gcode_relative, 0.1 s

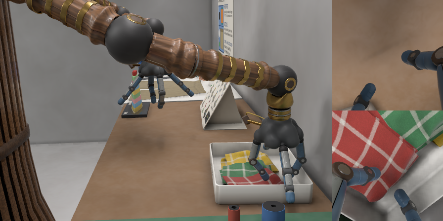R 841 -199 51, 2 11 -99, 100 0 2, 40, tips 0 -30 179, 146 0 157, 0 30 179, -146 0 157. L 470 235 174, 0 0 -100, -34 94 0, 70, tips 0 45 179, 144 0 159, 0 -45 179, -146 0 158. Base. Camera 589 -1220 522, -6 97 -26, 100 5 -4

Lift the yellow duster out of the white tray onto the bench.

T1 G91 G1 X0.2 Y-0.3 Z4.4 A0.0 B0.0 C0.0 S40.1
T2 G91 G1 X0.0 Y0.0 Z0.0 A0.0 B0.0 C0.0 S70.5
